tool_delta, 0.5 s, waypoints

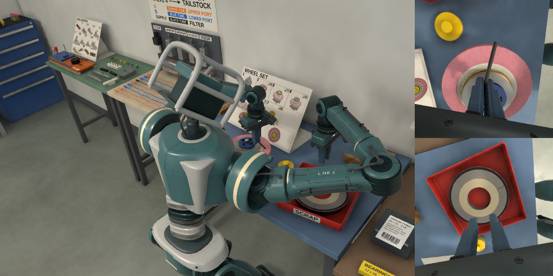R 307 793 936, 0 100 1, -71 1 -70, 20. L 96 848 1155, -3 100 0, -90 -3 -43, 4. Base. Camera 1007, -7 57 82, 99 13 0

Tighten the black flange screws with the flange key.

R500500500 L499507502500500516496 B499500500
